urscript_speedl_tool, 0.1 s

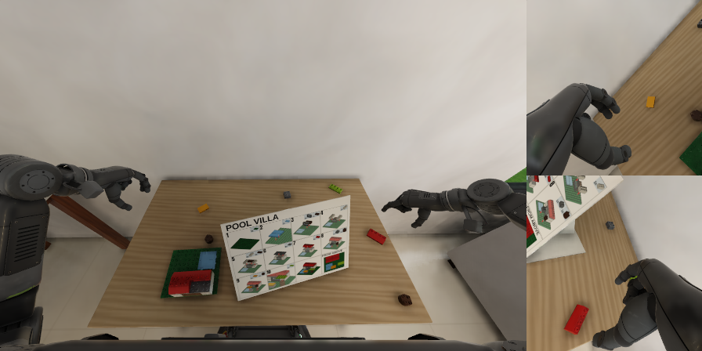R 475 548 312, -1 100 0, -77 0 64, 55, tips 15 -1 125, 15 94 125, 6 44 74, -10 40 66, -22 39 59. L -370 416 302, 0 100 1, -26 1 -97, 50, tips 15 -14 125, 24 -79 125, 6 -79 125, -10 -40 66, -22 -39 59. Base. Head 0 47. Camera 729, 0 73 68, 100 0 0

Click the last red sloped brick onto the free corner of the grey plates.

speedl(in_tool([-0.001, -0.003, 0.171, 0.00, 0.00, 0.00]), a=5) # right
rq_move(109) # right
set_thumb([0.000, 0.000, 0.000]) # right
set_index([0.000, 0.000, 0.000]) # right
set_middle([0.000, 0.000, 0.000]) # right
set_ring([0.000, 0.000, 0.000]) # right
set_little([0.000, 0.000, 0.000]) # right
speedl(in_tool([0.000, 0.000, 0.000, 0.00, 0.00, 0.00]), a=5) # left
rq_move(123) # left
set_thumb([0.000, 0.000, 0.000]) # left
set_index([0.000, 0.000, 0.000]) # left
set_middle([0.000, 0.000, 0.000]) # left
set_ring([0.000, 0.000, 0.000]) # left
set_little([0.000, 0.000, 0.000]) # left
set_base([0.000, 0.000, 0.00])
set_head([0.00, 0.00])
